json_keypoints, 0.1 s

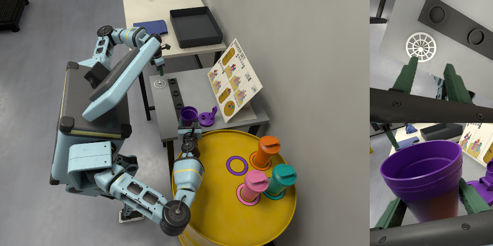R 468 -2 136, 18 96 -21, 98 -18 0, 74. L 383 403 125, 10 1 -100, 24 -97 2, 42. Base. Camera 289 -697 1078, 13 58 -80, 98 -21 1
{"right": {"points": [446.5, -116.9, 161.3, 421.8, 7.0, 135.9, 514.1, -10.1, 136.0]}, "left": {"points": [371.6, 402.4, 244.7, 390.5, 373.1, 125.8, 375.6, 433.3, 124.7]}, "base": [0.0, 0.0, 0.000]}

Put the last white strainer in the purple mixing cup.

{"right": {"points": [446.8, -117.0, 161.7, 426.5, 5.9, 136.1, 509.4, -9.3, 136.4]}, "left": {"points": [377.7, 423.9, 189.3, 389.9, 393.6, 69.7, 370.9, 452.7, 68.9]}, "base": [-0.1, 0.0, 0.000]}
